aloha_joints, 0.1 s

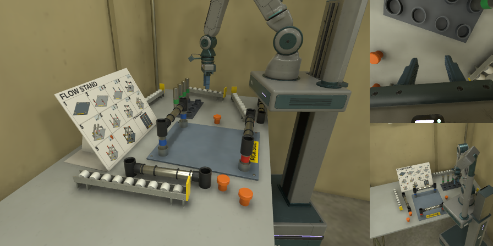R joints 21 32 -4 132 8 16 -39, 393 -151 893, 0 0 -100, 12 -99 0, 50. Torso joints 590. Base. Camera 487 1030 1227, 2 -90 -43, -100 -2 0
[0.362, 0.558, -0.073, 2.307, 0.147, 0.278, -0.681, 0.46, 0.590, 0.000, 0.000, 0.000]

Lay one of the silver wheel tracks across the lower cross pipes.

[0.533, 0.591, -0.095, 2.283, 0.188, 0.268, -0.691, 0.46, 0.590, 0.000, 0.000, 0.000]
